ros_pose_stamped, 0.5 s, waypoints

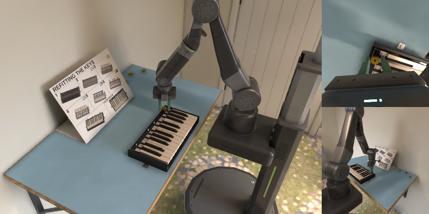R 426 62 58, -1 0 -100, -92 -40 1, 31. Base. Camera -75 1109 1004, 35 -70 -63, -89 -45 1
pose: {position: {x: 0.4259, y: 0.0617, z: 0.0581}, orientation: {x: 0.837, y: -0.547, z: -0.003, w: 0.003}}
gripper: {position: 0.0315}
base: {forward: 0.0000, left: 0.0000, turn_left: 0.000}

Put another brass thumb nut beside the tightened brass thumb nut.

pose: {position: {x: 0.4490, y: 0.0374, z: 0.1007}, orientation: {x: 0.836, y: -0.548, z: -0.003, w: 0.004}}
gripper: {position: 0.0454}
base: {forward: 0.0001, left: 0.0001, turn_left: 0.000}
